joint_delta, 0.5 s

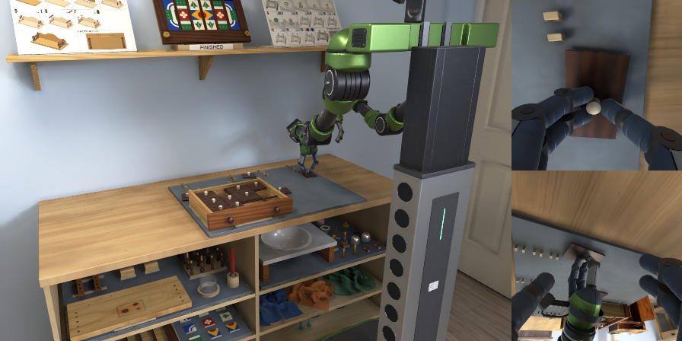R joints 10 44 63 45 -86 158, 709 -202 178, -24 44 -87, -88 -47 0, 83, tips 0 -51 146, 12 49 147, -12 50 146. L joints -18 45 42 40 -82 95, 670 -50 38, -1 0 -100, -17 -98 0, 7, tips 0 12 146, 12 -12 147, -12 -11 147. Torso joints 676. Base. Camera -987 1109 723, 84 -43 -32, -46 -89 -1

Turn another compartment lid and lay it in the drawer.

R500500501500499501501t500500500i500500500m500501501 L503477584495458544493t500494498i500505499m500505499 B500500500
